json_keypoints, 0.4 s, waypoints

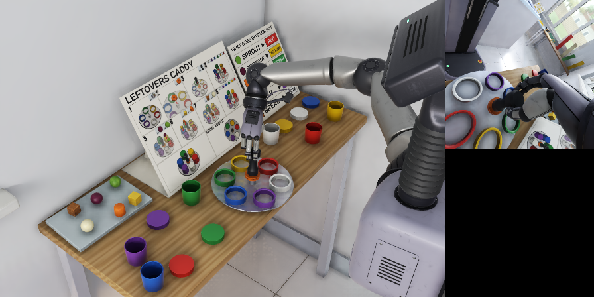R 491 -248 117, 0 0 -100, -30 95 0, 34, tips 12 16 104, 20 62 105, 5 63 105, -9 34 55. Base. Camera -5 694 950, 42 -67 -61, -85 -53 0
{"arm": {"points": [491.3, -247.5, 237.5, 498.9, -273.5, 117.4, 482.5, -221.7, 117.5], "thumb": [12.0, 15.7, 104.4], "index": [20.0, 62.2, 105.4], "middle": [5.1, 63.1, 105.1], "ring": [-8.5, 33.8, 55.3]}, "base": [0.0, 0.0, 0.000]}

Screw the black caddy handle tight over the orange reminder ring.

{"arm": {"points": [489.5, -246.0, 237.0, 479.6, -261.7, 117.1, 498.8, -231.4, 116.9], "thumb": [15.2, 41.7, 96.9], "index": [18.1, 48.5, 102.0], "middle": [5.1, 48.1, 100.1], "ring": [-8.5, 33.8, 51.8]}, "base": [0.0, -0.1, 0.000]}
